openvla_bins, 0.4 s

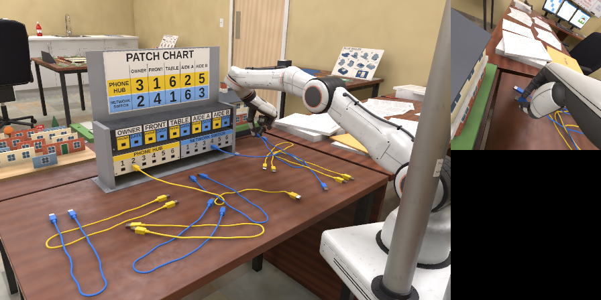R 142 -77 1508, -8 85 52, 94 -11 33, 1, tips 20 50 176, 23 80 177, 9 64 89, -14 61 79, -31 60 71. Base. Camera 508, 2 -93 -36

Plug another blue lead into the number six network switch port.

142 129 86 127 123 126 0 128 134 125 129 122 125 128 128 128 128 128 128 128 128 128 128 128 128
